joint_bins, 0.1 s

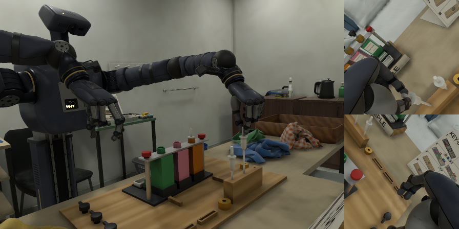R joints 126 52 -118 122 76 -61 64, 505 -173 1027, 0 0 -100, 98 19 0, 55, tips 15 12 124, 24 82 125, 6 82 125, -10 40 66, -21 39 60. L joints 100 21 -101 53 98 -53 7, 745 123 1002, 0 0 -100, -90 43 0, 0, tips 15 -35 124, 16 -53 126, 6 -44 64, -10 -41 57, -22 -41 52. Torso joints 648. Base. Camera 1003 -551 1153, -60 79 -14, 80 60 -5

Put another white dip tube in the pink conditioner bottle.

128 128 128 128 128 128 128 147 128 128 128 128 128 128 128 128 128 128 128 128 128 128 128 132 130 129 134 127 125 132 0 128 128 128 128 128 128 128 128 128 128 127 128 128 128 128 128 128 128 128
